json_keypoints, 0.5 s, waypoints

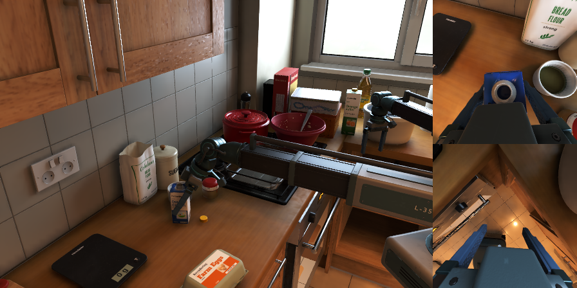R 794 -169 25, 0 0 -100, 0 -100 0, 80. L 560 750 58, 15 49 -86, 95 -31 -1, 76. Camera -406 865 718, 88 -23 -42, -25 -97 -1
{"right": {"points": [793.8, -168.7, 144.6, 793.5, -118.8, 24.6, 793.5, -218.8, 24.7]}, "left": {"points": [542.2, 691.8, 160.9, 606.1, 735.3, 57.3, 514.8, 764.9, 57.9]}}

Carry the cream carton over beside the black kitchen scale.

{"right": {"points": [793.6, -168.9, 144.7, 793.5, -118.9, 24.7, 793.5, -218.9, 24.7]}, "left": {"points": [541.9, 692.1, 160.7, 600.7, 737.4, 57.3, 520.3, 763.5, 57.6]}}
